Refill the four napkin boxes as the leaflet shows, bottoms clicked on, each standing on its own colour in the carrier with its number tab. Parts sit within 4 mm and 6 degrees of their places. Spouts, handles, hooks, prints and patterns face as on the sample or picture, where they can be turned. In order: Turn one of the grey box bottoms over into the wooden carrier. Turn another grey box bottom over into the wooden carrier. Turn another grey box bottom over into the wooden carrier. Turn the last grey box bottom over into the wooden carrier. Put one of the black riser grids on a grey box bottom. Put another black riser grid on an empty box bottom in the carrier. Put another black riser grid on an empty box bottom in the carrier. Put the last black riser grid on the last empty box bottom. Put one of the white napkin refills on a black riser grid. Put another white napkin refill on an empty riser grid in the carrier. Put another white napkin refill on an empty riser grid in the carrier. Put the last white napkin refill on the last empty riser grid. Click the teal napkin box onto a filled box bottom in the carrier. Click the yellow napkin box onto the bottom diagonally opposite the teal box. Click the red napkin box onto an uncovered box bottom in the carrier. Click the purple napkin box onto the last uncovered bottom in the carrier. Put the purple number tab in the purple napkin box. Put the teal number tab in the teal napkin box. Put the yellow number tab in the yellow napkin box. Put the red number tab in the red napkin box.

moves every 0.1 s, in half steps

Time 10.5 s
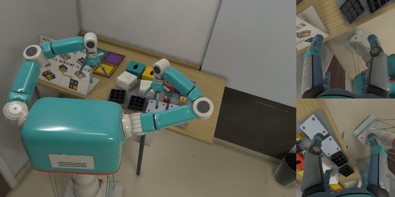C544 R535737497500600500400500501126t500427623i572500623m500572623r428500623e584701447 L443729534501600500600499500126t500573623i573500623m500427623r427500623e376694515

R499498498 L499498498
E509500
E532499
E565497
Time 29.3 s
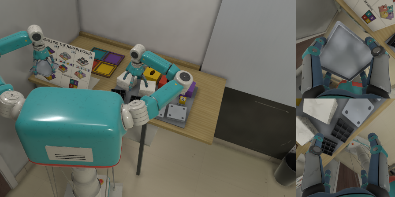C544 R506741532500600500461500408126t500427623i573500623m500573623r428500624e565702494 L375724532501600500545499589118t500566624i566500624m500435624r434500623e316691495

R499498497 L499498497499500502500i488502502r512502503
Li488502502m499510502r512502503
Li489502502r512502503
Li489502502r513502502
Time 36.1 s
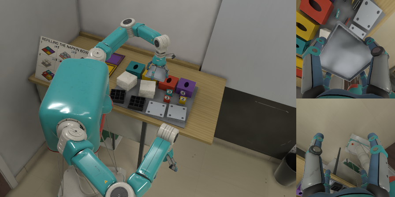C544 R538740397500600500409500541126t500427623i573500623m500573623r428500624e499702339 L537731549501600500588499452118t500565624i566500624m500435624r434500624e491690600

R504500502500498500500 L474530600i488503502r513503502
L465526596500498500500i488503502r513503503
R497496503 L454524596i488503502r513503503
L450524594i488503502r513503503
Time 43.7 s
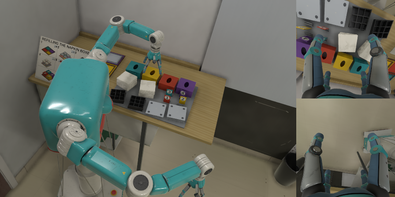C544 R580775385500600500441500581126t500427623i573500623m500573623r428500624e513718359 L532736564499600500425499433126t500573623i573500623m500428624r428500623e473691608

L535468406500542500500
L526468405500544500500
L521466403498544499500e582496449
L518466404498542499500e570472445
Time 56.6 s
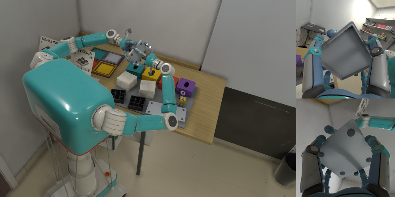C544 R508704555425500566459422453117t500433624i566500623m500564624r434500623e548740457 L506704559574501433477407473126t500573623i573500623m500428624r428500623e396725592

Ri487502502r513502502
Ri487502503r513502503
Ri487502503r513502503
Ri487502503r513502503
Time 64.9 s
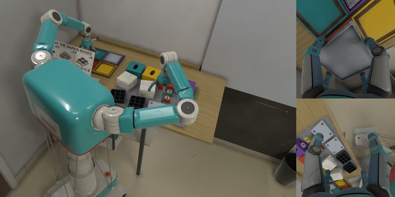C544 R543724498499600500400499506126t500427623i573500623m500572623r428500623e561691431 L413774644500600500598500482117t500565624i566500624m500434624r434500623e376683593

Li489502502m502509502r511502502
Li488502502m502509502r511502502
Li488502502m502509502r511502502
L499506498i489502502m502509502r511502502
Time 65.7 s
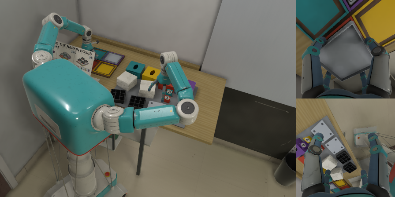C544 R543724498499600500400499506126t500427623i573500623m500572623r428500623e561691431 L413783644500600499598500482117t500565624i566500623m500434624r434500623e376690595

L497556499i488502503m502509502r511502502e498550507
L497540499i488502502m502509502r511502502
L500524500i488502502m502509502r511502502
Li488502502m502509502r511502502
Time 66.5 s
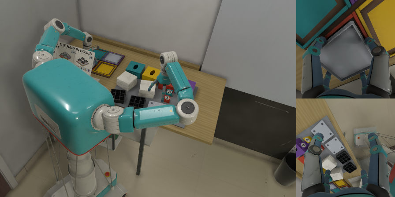C544 R543724498499600500400499506126t500427623i573500623m500572623r428500623e561691431 L413793644500600499598500483118t500565624i566500624m500434624r434500624e377699596

Li488502502m502510502r511502502
R499504503499496498500t500503501i496500501m500496501r503500501 Lt500497501i494501502m501505502r506501502
R499516509499488498500t500507502i490500503m500490503r509500503e499500509 Lt500499500i499500500m500501500r501500500
R498532521500474500500t500501500i499500500m500500501r501500500e498502515 L500492500t500501500i501500500m500499500r499500500
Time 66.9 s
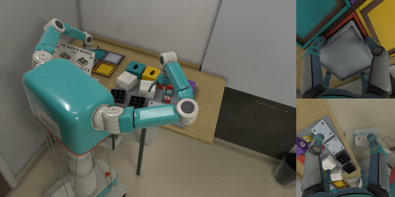C544 R543726499500600500400500502125t500430624i569500624m500569624r430500624e561691432 L413793644500600500598500483119t500565624i567500624m500433624r433500623e377699596

R499552536500460500500m500503499r498500499e500518527 L498486501t500503500i503500500m500497500r497500500
R500570546500450500500 L500472500t500504500i504500500m500496500r496500500
R499580551500446500500 L499456498t500505500
R500580552502444499500 L497444499t500504500i502500500m500498500r498500500
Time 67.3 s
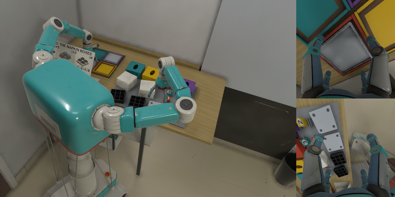C544 R543741509500600499406500467126t500429623i571500624m500571623r429500624e561697440 L413788644500600500598500482126t500570624i571500623m500429623r429500623e375695596

R498580553502442499500 L497436499i501500500m500498500r499500500
R498580553500442500500 L499440498i501500500r499500500
R500580552500442500500 L499454498
R500578552502442499500 L499472498
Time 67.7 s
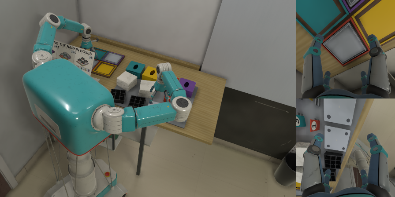C544 R543759521500600499429499429126t500428623i571500623m500572623r429500623e559708451 L413776644500600500598500482126t500572624i573500623m500427623r427500623e372689594

R499574549502444499500 L497488499
R498564540500454500500
R499544530500468500500
R499524517502480499500
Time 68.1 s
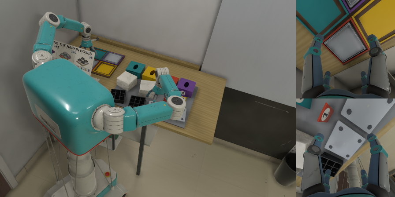C544 R543774531499600499457499409126t500428623i571500623m500572623r429500623e554715460 L412775644500600499598500483126t500572624i573500623m500427623r427500623e372688594

R499508504
hold
R499496498500500500500
hold
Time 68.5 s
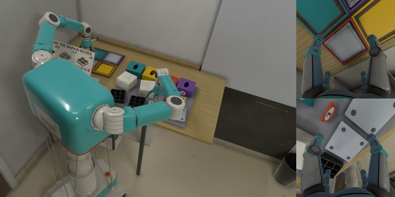C544 R543775531500600500461500408126t500428623i571500623m500572623r429500623e554716461 L412775644500600499598500483126t500572624i573500623m500427623r427500623e372688594

hold
hold
R497508499
R499526498
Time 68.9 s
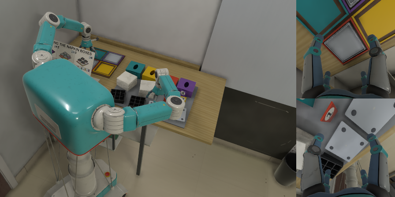C544 R543776532500600500461500408126t500428623i571500623m500572623r429500623e554716461 L412775644500600499598500483126t500572624i573500623m500427623r427500623e372688594

R499548498
R499562498502500499500
R497560499
R499552498
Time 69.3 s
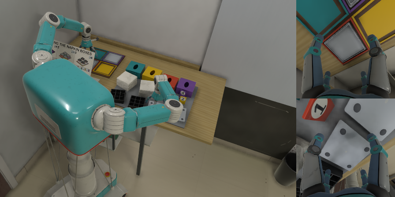C544 R543789531500600500461500408126t500428623i571500623m500572623r429500623e552723461 L412775644500600499598500483126t500572624i573500623m500427623r427500623e372688594

R499534498
R497518499
hold
R499500498
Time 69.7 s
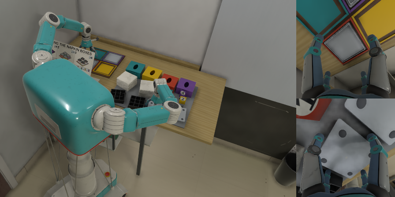C544 R543794532500600501461501408126t500428623i571500623m500572623r429500623e551726461 L412775644500600499598500483126t500572624i573500623m500427623r427500623e372688594

hold
hold
Rt500504500i496500500m500496500r503500500
Rt500505500m500495500r504500500
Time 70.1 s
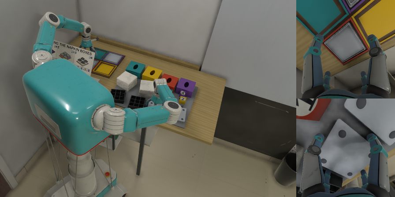C544 R543794531500600501461501408126t500429623i570500624m500571623r430500624e551726461 L412775644500600499598500483126t500572624i573500623m500427623r427500623e372688594

Rt500505500i496500500m500495500r504500500
Rt500504500i496500500m500495500r504500500
Rt500498500i501500500m500500501r504500500
Rt500498500
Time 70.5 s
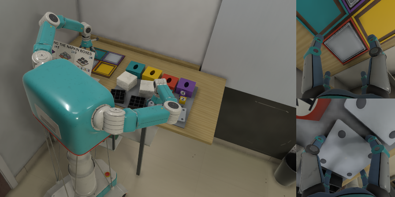C544 R543794531500600501461501408121t500433623i567500623m500568623r434500624e551726461 L412775644500600499598500483126t500572624i573500623m500427623r427500623e372688594

Rt500503501i494500501m500493502r503500501
Rt500508502i487500503m500486502r509500502
Rt500509502i486500503m500486502r510500503
Ri488500502r511500502
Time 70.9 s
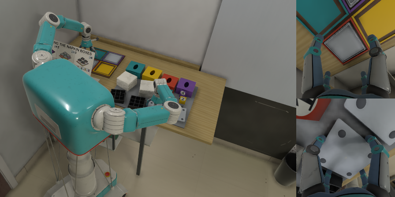C544 R543794531500600501461501408118t500433624i566500624m500565624r436500624e551726461 L412775644500600499598500483126t500572624i573500623m500427623r427500623e372688594

hold
hold
R499486498 L510488491492500496500
R499472498 L523478480486498494500
R500448500 L538466467474496489500
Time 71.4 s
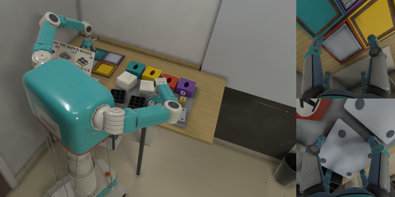C544 R543792531500600501461500408118t500433624i566500623m500566624r436500624e552724461 L415773642502600494599497483126t500572624i573500623m500427623r427500623e372688594

R498426501501500502500 L553454454464496486500e526500502
R489412506506502506500 L561448447459496484500
R481412512512504511500 L566444443457494482500
R465424523521508519500 L565444442456494480500
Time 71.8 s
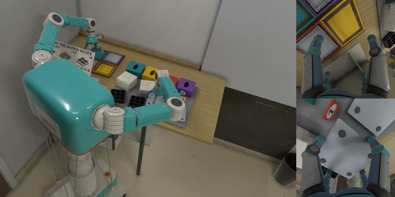C544 R541775533495600505460503409118t500434624i566500623m500566624r436500624e554717459 L429762630515593465598481490126t500572624i573500623m500427623r427500623e378689595

R452434534527510527500 L564444444456494480500
R443440539531512532500 L566444443455494483500
R442442541534512533500 L568446443455494483500
R442446541536512533500 L566448443457494482500
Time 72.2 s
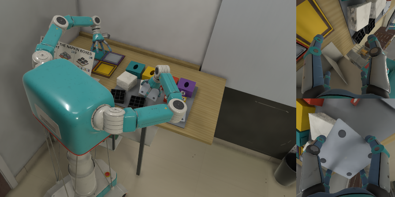C544 R529761542475592529450513414118t500434624i566500623m500566624r436500624e556718456 L444750617529572437594466504126t500572624i573500623m500427623r427500623e385694595

R442446541536514533500 L564448442457494482500
R439446540536514535500 L565446442456494480500e525514498
R439446540536512535500 L565446442456494480500
R439446540536512533500t500507501m499487502 L567446441456494480500
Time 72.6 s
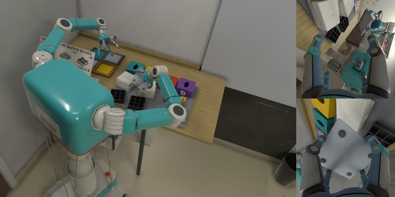C544 R516749552458572555437521425118t500434624i566500623m500566623r436500624e555724454 L459737604540543419588457521126t500572624i573500623m500427623r427500623e390697595

R440444542536512533500 L565446442457496482500
R440446542536512533500 L562448445457496482500
R440446542536514533500 L559454448461494483500
R438446543536514533500 L544464459471496488500
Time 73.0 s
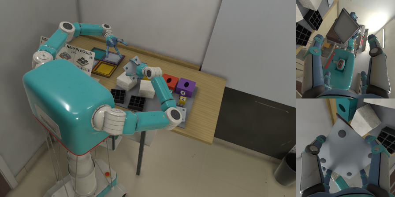C544 R502737562450542575425522437118t500433623i566500623m500565623r436500624e551733457 L474726592547510412581455538126t500572624i573500623m500427623r427500623e394703595

R437448541536512533500m499487503r509499502 L525476473481498493500
R439450540533512532500m499487503 L510486486490498495500
R444452536530512528500m499487503r509499502 L503496495
R458464528524508522500i488499503m499487502r509499502
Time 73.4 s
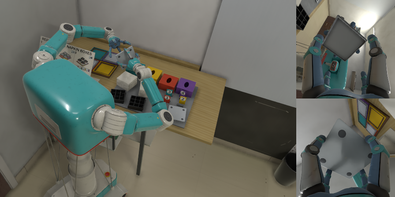C544 R489725572451510586415517450118t500433623i566500623m500566624r436500624e541745464 L478723589548500412578455543126t500572624i573500623m500427623r427500623e395705595

R474476517515506514500i488499503m498487502r509499502
R487488506509504508500i488499503m498487502r509499502
Ri488499502m498487502r509499502
Ri488499502m498487502r509499502
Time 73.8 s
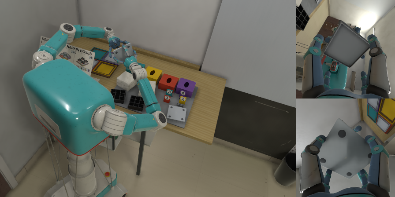C544 R486722574453499588413514453118t500433623i566500624m500565624r436500624e535750466 L478723589548500412578455543126t500572624i573500623m500427623r427500623e395705595

Ri488499502m498487502r509499502
Ri488499502m498487502r509499502 L499496496
Ri488499502m498487502r509499501 L505496490
Ri489499502m498487502r509499501 L511494482
Ri489499503m498487503r509499502 L518494471499500503500e508490499
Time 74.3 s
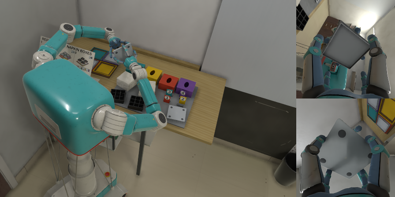C544 R486722574453500588413515453118t500433623i566500623m500565623r436500624e536750466 L479723587548500412578455543126t500572624i573500623m500427623r427500623e395704595

Ri488499502m498487502r509499502 L523494466
Ri488499502m498487502r509499502 L522496464
Ri488499502m498487502r509499502 L516498470
Ri489499503m498487503r509499502 L509496481
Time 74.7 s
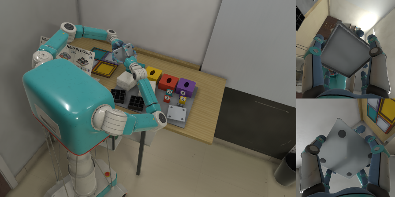C544 R486722574453500588413515453118t500433623i566500623m500565623r436500624e536750466 L484722580548500412579457543126t500572624i573500623m500427623r427500623e396703595

Ri489499503m498487503r509499502 L505496488
Ri489499503m498487503r509499502 L501496491
Ri489499502m498487502r509499502
Ri489499502m498487502r509499502
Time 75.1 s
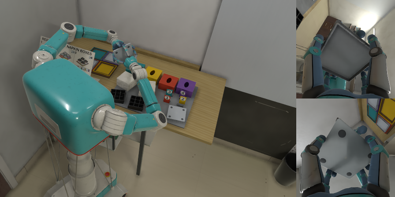C544 R486722574453500588413515453118t500433623i566500624m500565624r436500624e536750466 L485722578548500412579456543126t500572624i573500623m500427623r427500623e396703595

R497496499i489499502m498487502r509499502
Ri489499502m498487502r509499502 Lt500496500i496500500m500504500r505500500
Rt499508502i489499502m498487502r509499502 Lt500495500i495500500m500505500
Rt499508502i489499502m498487502r509499502 Li495500500r505500500
Rt499508502i489499502m498487502r509499502 Lt500497500i496500500m500503500r504500500
Ri489499502m498487502r510499501 Lt500497500i500500499m500499500r505500500
Ri489499502m498487502r510499501 Lt500499500i501500500
Ri489499502m498487502r509499501 Li495500501m500504501r503500501
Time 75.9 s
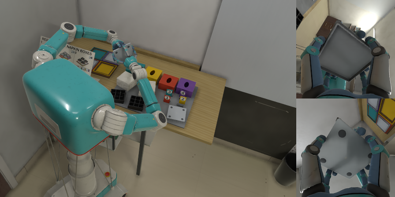C544 R486722574453500588413515453118t500433624i566500623m500565623r436500624e535750466 L485722578548500412579456543122t500567623i567500623m500432624r435500623e396703595

R499496498t499508502i489499503m498487503r509499502 Lt500495501i487500503m500511502r508500502
Rt499508502i489499502m497487502r509499502 Lt500493502i485500503m500513503r511500503
Rt499508502i489499502m497487502r510499502 Li487500503m500510502
Ri489499502m497487502r510499502
Rt499508501i489499502m497487502r510499502 Lr511500502
Rt499508501i489499502m497487502r510499502
Rt499506501i492499502m498490502r507499501
Rt500502501i497500501m499497501r502500501
Rt500499500i501500500m500501500r499500500
Rt500498500i502500500m500502500r498500500
Rt500497500i503500500m500503500r497500500
Rt500496500i504500500m500504500r496500500
Rt500496500m500504500r495500500
Rt500498500i502500500
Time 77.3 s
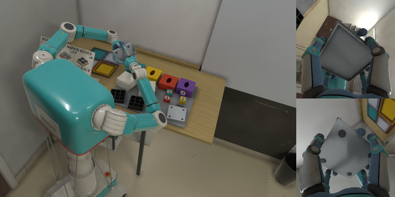C544 R486722574453500588413515453126t500427623i572500623m500572623r429500624e535750466 L485722578548500412579456543120t500566624i566500623m500433624r436500624e396703595

Rr498500500 Li488501502r511501501
Rr499500500 Li488501502r511501501
Li488501502r510501501
Li488502502r510502502
R501498496 L498498501i488502502r511502502
R507498483 L494498508i488502502r511502502
R515496468 L488498516i488502502r511502502
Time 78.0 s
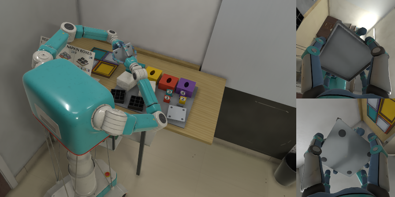C544 R487722573453500588413515453126t500427623i573500623m500572623r427500623e536750464 L484722579548500412579456543120t500566624i566500623m500433624r436500623e396703595

R527496447497500497500 L481500527501498504500i488502502r511502502
R541496430492500494500e548490439 L475506539505496509500i488502502r511502502
R549496424480500490500e561468435 L468518546512490517500i488502502r511502502
R551494423470500484500e563444440 L466528544517484526500i488502502r511502502
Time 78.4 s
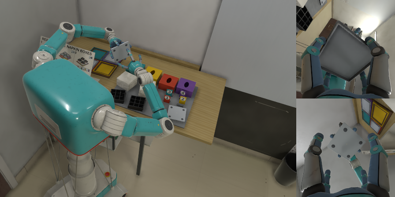C544 R495723559453509588413515452126t500427623i573500623m500572623r427500623e546748452 L479725588551507414580460545120t500566624i566500623m500433624r436500623e393702595

R550492427464498480500e561424447 L463536543521480533500i488502502r511502502
R551494429459498477500e554414453 L465542541524478536500i488502502r511502502
R552494431455500477500e544412461 L466544540525478538500i488502503r511502502
R552494431455500477500e535412466 L465544541525478538500i488502503r511502502
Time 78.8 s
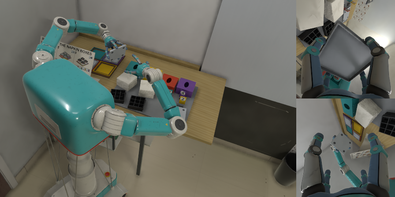C544 R507723543457543580416513448126t500427623i573500623m500572623r427500623e557730442 L472735598558536427581475552120t500566624i566500623m500433624r436500623e385694596

R550494434457498476500 L465544541525478538500i488502503r511502502
R552494431457498476500 L465542541525478540500i487503502r511502502e491458492
R552494433457500476500 L467542542525478540500i487503502r511503502
R552496433455500477500 L468544539525478538500i488503502r511503502
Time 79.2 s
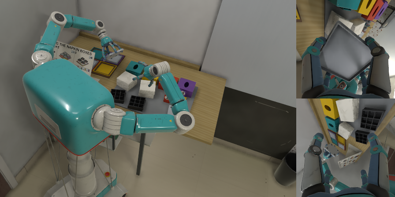C544 R519723528468573560418510444126t500427623i573500623m500572623r427500623e562713436 L464746608554565446577488563120t500566624i566500623m500433624r436500623e383686594

R550498434455500477500 L466546540525478538500i488503502r511503502
R550498434457500476500 L467544542525478538500i488503502r511503502
R552496433457500476500 L468544539525478540500i488503502r511503502
R552498433455500477500 L468544539525478540500i488503502r511503502e524492497
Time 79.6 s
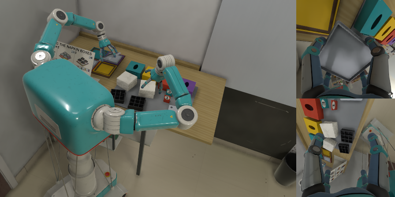C544 R531723513483593532419506441126t500427623i573500623m500572623r427500623e562701433 L457758617538587469567497574120t500566624i566500623m500433624r436500623e386681592

R549498436457500478500 L469544541527478538500i488503502m500509502r511503502e521506502
R543498442462498479500e496454495 L469546541525478538500i488503502r511503502e525512500
R532498456469500482500e495450491 L470542539525478538500i488503503r511503502e532516500
R522498470480500490500e494462494 L473538534523480535500i488503503r511503502e532518500
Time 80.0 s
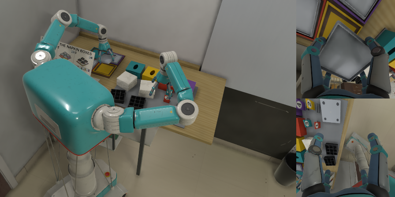C544 R541724500498600504420501440126t500427623i573500623m500572623r427500623e562692432 L450769627514599491554501584120t500566624i566500623m500433624r436500623e391683593

R510498484490500495500 L479530526517486526500i487503503r511503502e529518499
L486518517512490517500t500493501i487503502m501508502r511503502e521514500
L492506509i487503502r511503502e511510503
Li488503502r511503502e506500500
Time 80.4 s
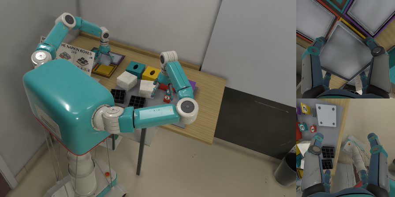C544 R543724498500600499420500440126t500427623i573500623m500572623r427500623e561690432 L446774632500600500547500588120t500566624i566500623m500433624r436500623e396686593

Li488503502r511503502
Li488503502r511503502
L501498497i488503502r511503502
L499508498i488503502r511503502
